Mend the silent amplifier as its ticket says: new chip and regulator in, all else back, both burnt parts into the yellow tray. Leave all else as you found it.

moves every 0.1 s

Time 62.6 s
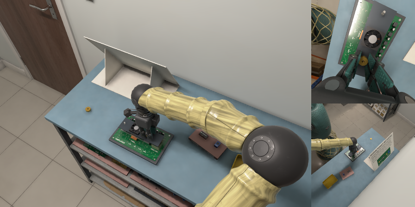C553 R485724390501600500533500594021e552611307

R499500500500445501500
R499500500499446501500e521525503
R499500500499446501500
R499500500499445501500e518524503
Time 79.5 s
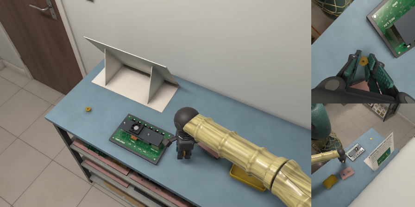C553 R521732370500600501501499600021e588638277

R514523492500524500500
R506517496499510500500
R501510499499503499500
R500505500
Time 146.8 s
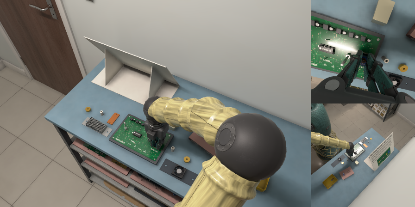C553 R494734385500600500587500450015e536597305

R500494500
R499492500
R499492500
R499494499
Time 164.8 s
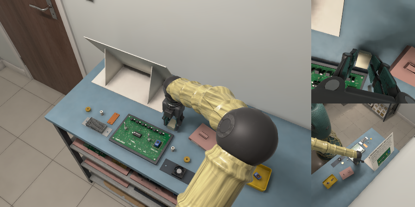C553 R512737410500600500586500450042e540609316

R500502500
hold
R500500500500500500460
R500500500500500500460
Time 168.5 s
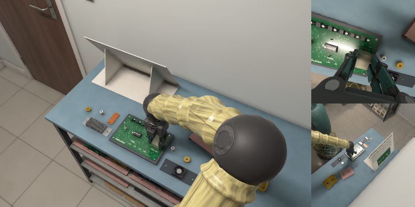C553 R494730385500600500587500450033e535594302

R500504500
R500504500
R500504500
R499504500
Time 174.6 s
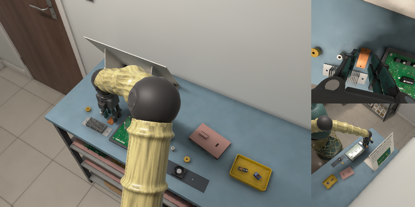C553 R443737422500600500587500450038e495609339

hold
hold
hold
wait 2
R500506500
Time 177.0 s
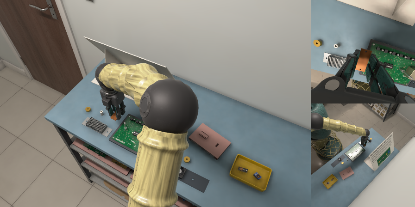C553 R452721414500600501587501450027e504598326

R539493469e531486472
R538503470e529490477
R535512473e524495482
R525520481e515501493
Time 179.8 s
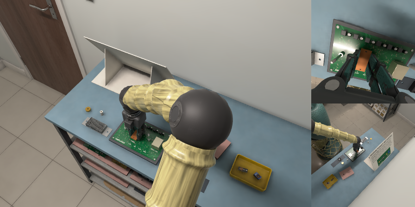C553 R472734398500600500586500450027e516596319

R499500500500500500500
hold
hold
hold
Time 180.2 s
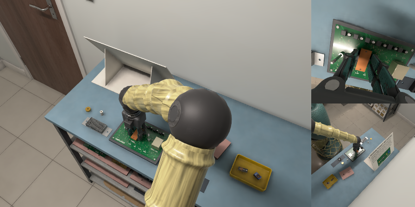C553 R472734398500600500586500450037e516597319

hold
R500489500500498500500e506498495
R500477500500495500519e510495489
R496465500500486500500e514494485
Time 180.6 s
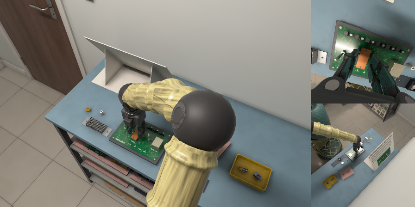C553 R472731398500600500588500452037e518595317

R490459502500477500500e517497486
R481465505500472500500e512502495
R472478507499470500500e505508507
R466493509499467500500e499514518
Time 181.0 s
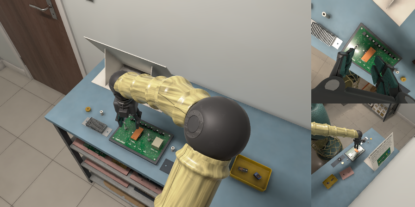C553 R465715400500600500600500490056e523596314

R464505510500466500500e495517525
R465512509500466500500e493520528
R465515508500467500500e493522528
R465516509500467501500
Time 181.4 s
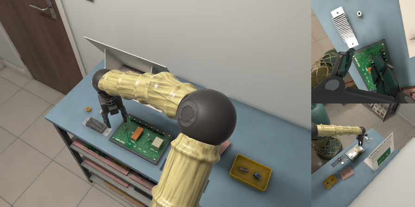C553 R449719404501600500591499541056e521604326

R463516510499467501500
R461517510500468500500
R460519510500470500500e482525528
R466518509500477501500
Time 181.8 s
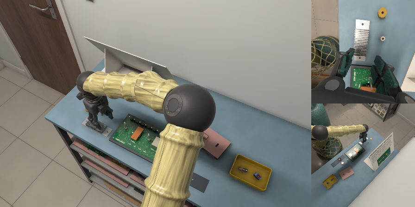C553 R433726409501600500562500579056e513615338

R474516507500485501500
R484511503501493501500
R492507501
R498503501
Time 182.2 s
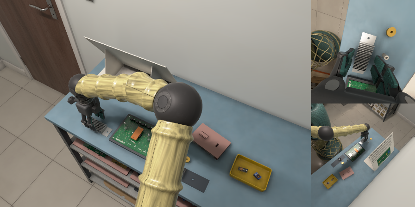C553 R425731411500600500550500587056e508619344

R500501500500500500500
R500500500
hold
hold
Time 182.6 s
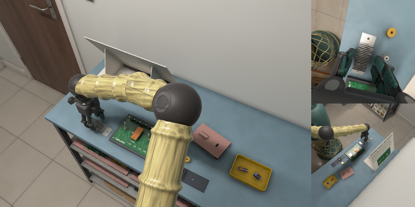C553 R425732411500600500550500587056e508620344

hold
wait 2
R501508499
R501516499
R500517499
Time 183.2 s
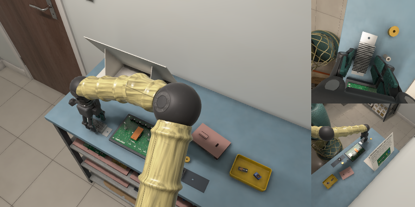C553 R425734411500600500550500587056e508621345

R499512500e501507505
R500507499
R500503500
R500501500
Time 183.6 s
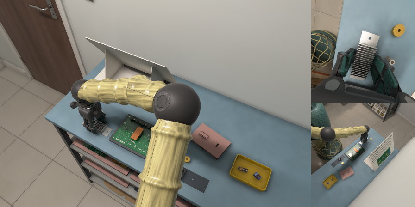C553 R425739411500600500550500587056e508623346

hold
R500500500500500500481
hold
hold
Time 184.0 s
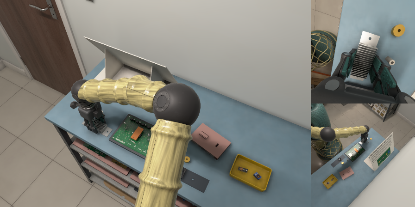C553 R425739411500600500550500587043e508623346

hold
hold
hold
R501488499
R503474499
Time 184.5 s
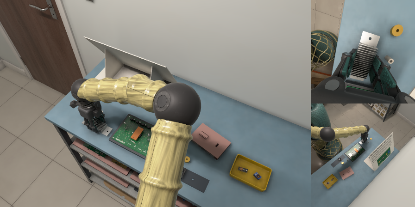C553 R425738411500600500550500587043e508622346

R509460497e513483484
R518455494e522482479
R531461492e531484475
R542473489e537488474
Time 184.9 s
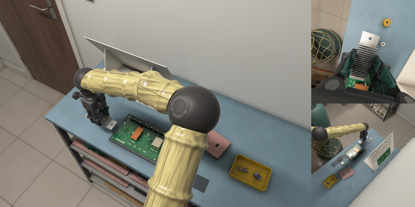C553 R433721408500600501550499587043e517614337

R549485487e541493474
R553494486e542496475
R553498486e542499474
R552499487e540501474
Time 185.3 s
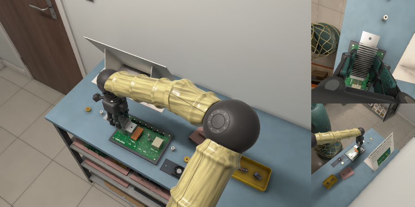C553 R458717401500600501550500587043e535612325

R546501488e534503477
R536503490e526504482
R522505494
R511504497
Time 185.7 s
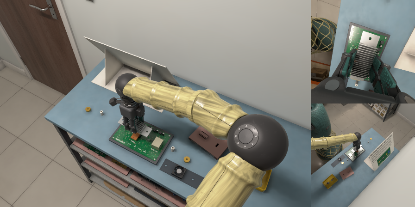C553 R472718397500600500550500587043e547614316

hold
hold
R500500500
hold
hold
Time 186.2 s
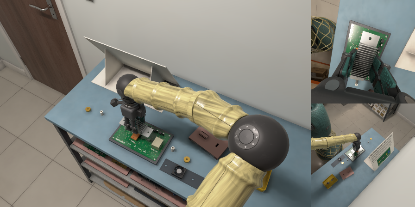C553 R472719397500600500550500587043e547614316

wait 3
R500500500
R500502501500501500500
R500504501
R499505500
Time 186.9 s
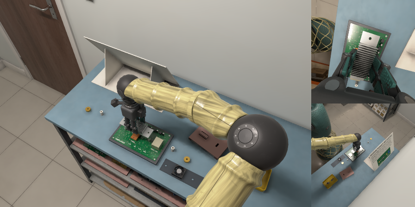C553 R472720398500600500551500586043e547614316

R499505499
R500505500
R500505500
R500505500
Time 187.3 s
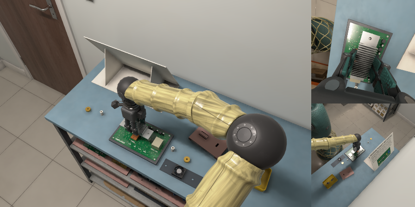C553 R472722397500600500551500586043e547615317

R499505500
R499505500
R499505500
R500505500
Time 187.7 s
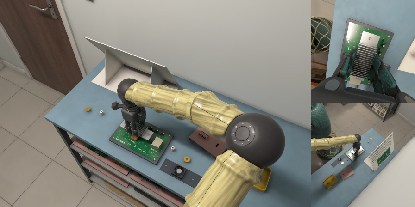C553 R472725397500600500551500586043e547615318

R500499500
hold
hold
hold
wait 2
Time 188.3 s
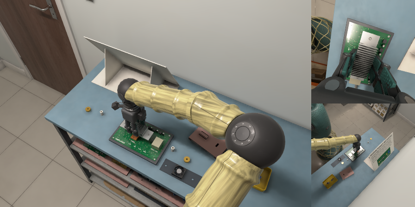C553 R472724397500600500551500586043e547615318

hold
R500501500
R500503500
R500505500
R499505500
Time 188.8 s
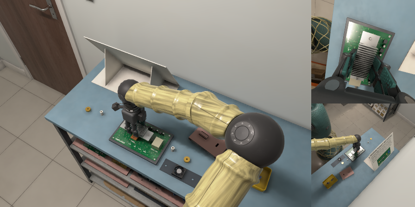C553 R472726397500600500550500586043e547616319

R499504500
R500504500
R500504500
R500504500
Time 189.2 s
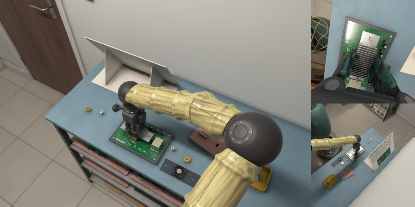C553 R472728397500600500551500586043e546616319

R500504500
R499504500
R499504500
R500504500
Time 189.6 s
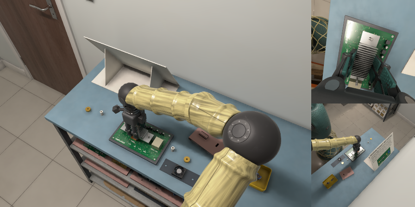C553 R472730397500600500551500586043e546617320

R500504500
R500504500
hold
hold
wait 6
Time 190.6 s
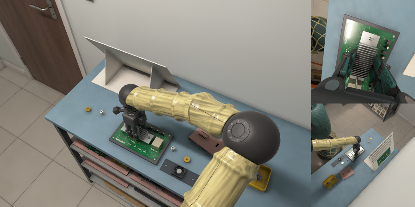C553 R472732397500600500550500586043e546617321

R500500500500500500510
hold
hold
hold
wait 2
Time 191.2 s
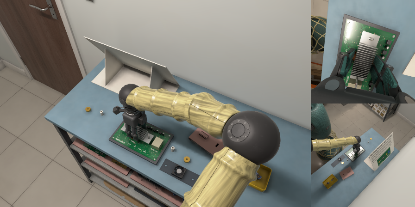C553 R472732397500600500550500586053e546617321

R499490500
R500480499500500500472
R505475497
R512476494
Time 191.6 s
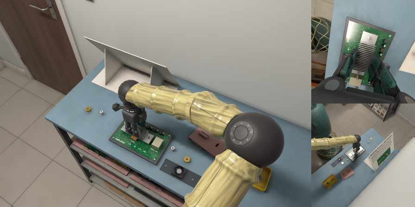C553 R473726397500600500551500586041e547614317

R524482489e521498477
R536489484e530502471
R542496481e533505469
R543500481e532507469
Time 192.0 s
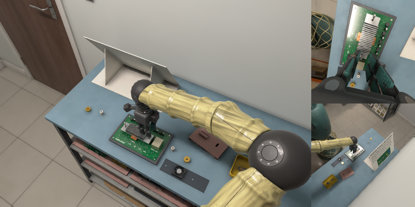C553 R487719390500600501551500586025e558615305

R543504481e531509468
R543506481e530511469
R541511481e528513472
R537516484e524514476
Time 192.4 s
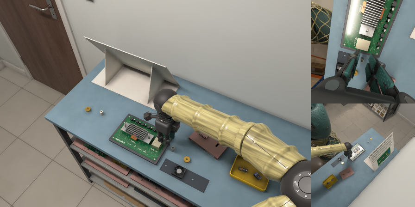C553 R506722382500600500551500586025e571620291

R525521489
R514522493
R506516497
R501509499
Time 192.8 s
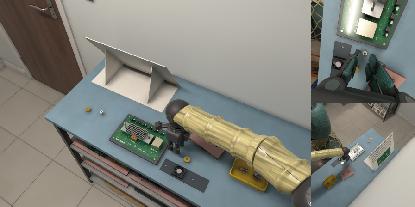C553 R514731378500600500550500586025e576624287

R499504500
hold
hold
hold
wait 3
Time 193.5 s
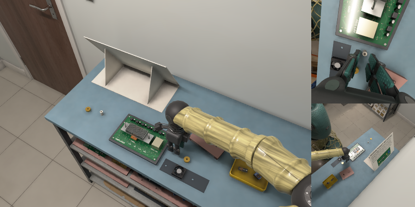C553 R514732378500600500551500586025e576624288

R500507500
R501514500
R500514500e503507505
R499510500
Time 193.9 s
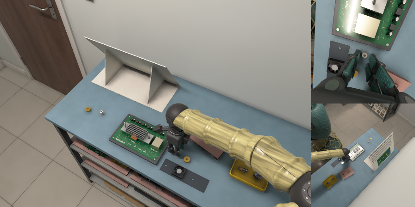C553 R514737378500600500551500586025e576626290

R500506500
hold
hold
R499500500500500500484
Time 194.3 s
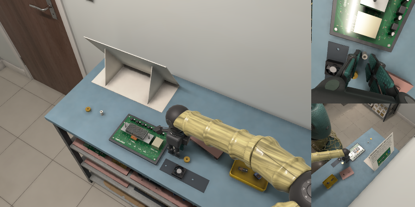C553 R514738378500600500551500586025e576627290

hold
hold
hold
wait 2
R497489501
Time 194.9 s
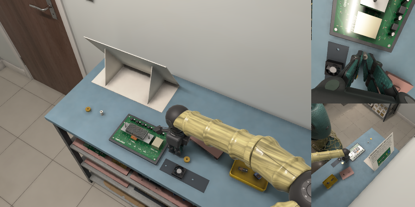C553 R514738378500600500551500586013e576627291

R492478503
R480470506
R469468510e482484511
R463470514e478484517
